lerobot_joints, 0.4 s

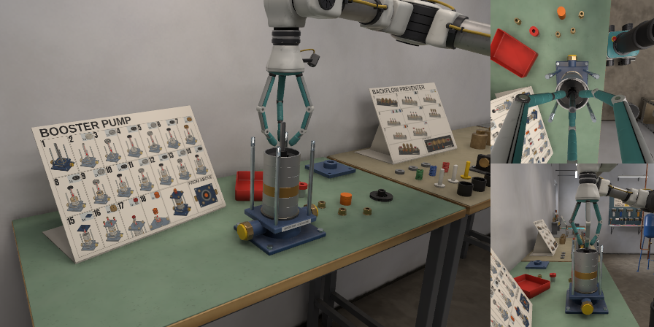R joints 107 -3 -85 90 103 -95 -51, 488 210 235, 0 0 -100, -82 57 0, 32, tips 0 -22 200, 19 11 200, -19 11 200. Torso joints 315. Camera -149 811 458, 75 -58 -31, -61 -79 1
{"j1.pos": 106.7, "j2.pos": -3.1, "j3.pos": -84.7, "j4.pos": 89.7, "j5.pos": 103.0, "j6.pos": -94.6, "j7.pos": -51.2, "grip.pos": 18, "thumb_x.pos": 0.0, "thumb_y.pos": -22.4, "thumb_z.pos": 199.8, "index_x.pos": 19.1, "index_y.pos": 11.0, "index_z.pos": 199.8, "middle_x.pos": -19.1, "middle_y.pos": 10.9, "middle_z.pos": 199.9, "t1.pos": 314.5}

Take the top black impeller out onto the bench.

{"j1.pos": 104.5, "j2.pos": -2.8, "j3.pos": -86.4, "j4.pos": 91.3, "j5.pos": 100.8, "j6.pos": -92.8, "j7.pos": -50.5, "grip.pos": 18, "thumb_x.pos": 0.0, "thumb_y.pos": -21.7, "thumb_z.pos": 199.4, "index_x.pos": 19.1, "index_y.pos": 11.0, "index_z.pos": 199.9, "middle_x.pos": -19.4, "middle_y.pos": 11.0, "middle_z.pos": 200.0, "t1.pos": 314.7}
